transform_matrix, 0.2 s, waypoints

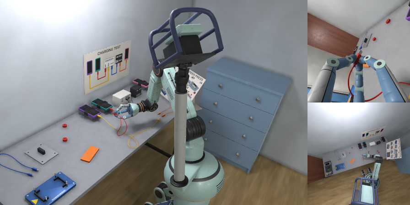R 452 29 148, 43 90 -7, -7 -4 -100, 3, tips 0 -14 146, 5 4 146, -6 5 145. Base. Camera -420 1078 1072, 43 -74 -51, -82 -56 11
matrix: 0.899 -0.073 0.431 0.452 -0.435 -0.039 0.900 0.029 -0.049 -0.997 -0.067 0.148; gripper: 0.003; thumb: 0.000 -0.014 0.146; index: 0.005 0.004 0.146; middle: -0.006 0.005 0.145
base: 0.000 0.000 0.000

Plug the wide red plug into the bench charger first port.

matrix: 0.900 -0.072 0.430 0.451 -0.434 -0.040 0.900 0.030 -0.048 -0.997 -0.068 0.148; gripper: 0.010; thumb: 0.002 0.007 0.135; index: -0.013 -0.010 0.131; middle: 0.014 -0.010 0.129
